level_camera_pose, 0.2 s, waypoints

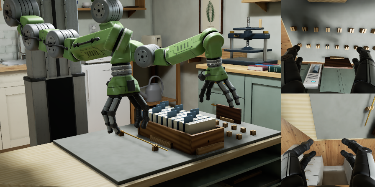R -47 296 1044, 7 99 -12, 83 1 56, 75, tips 18 -47 147, 18 44 147, -18 44 147, -18 -44 146. L 308 322 1466, 13 99 6, -57 3 82, 126, tips 18 82 142, 18 -81 142, -18 -81 143, -18 79 143. Base. Camera 446, -1 19 98, 100 3 0
R488574511507599488583501556075t500500500i500500500m500500500r500500500 L577581616513599506443503582126t500500500i500500500m500500500r500500500 B500500500

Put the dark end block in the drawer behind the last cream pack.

R488574511508599488582500557076i500501500m500502500r500498500 L594585641517598509442503582126t500499500i500500501r500502499 B500501500
